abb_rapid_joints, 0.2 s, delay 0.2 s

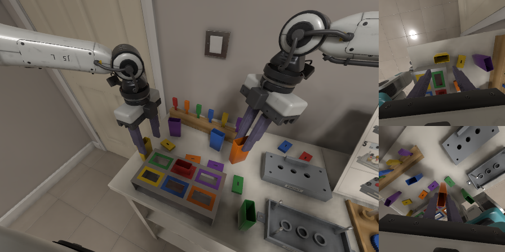R joints 114 21 -107 88 -59 79 -65, 452 -40 181, -9 14 -99, -81 -59 -1, 24. L joints 121 49 -125 110 -74 74 -46, 430 243 114, 0 -1 -100, 99 -14 0, 67. Torso joints 386. Base. Camera 149 23 499, 70 21 -69, 28 -96 0
T_ROB_R: MoveAbsJ [113.7,20.9,-106.8,88.4,-59.0,78.6,-64.8], vmax, fine, tool0;
T_ROB_R: g_MoveTo 24.0;
T_ROB_L: MoveAbsJ [120.8,49.0,-124.7,110.2,-74.0,73.7,-45.6], vmax, fine, tool0;
T_ROB_L: g_MoveTo 67.3;
Set_torso [385.6];
Set_base [0.0,0.0,0.0];

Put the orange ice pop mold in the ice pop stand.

T_ROB_R: MoveAbsJ [123.5,15.8,-109.9,109.5,-59.3,61.8,-11.3], vmax, fine, tool0;
T_ROB_R: g_MoveTo 20.7;
T_ROB_L: MoveAbsJ [118.8,53.1,-123.7,107.5,-76.3,76.0,-50.9], vmax, fine, tool0;
Set_torso [386.6];
Set_base [0.2,0.0,0.0];
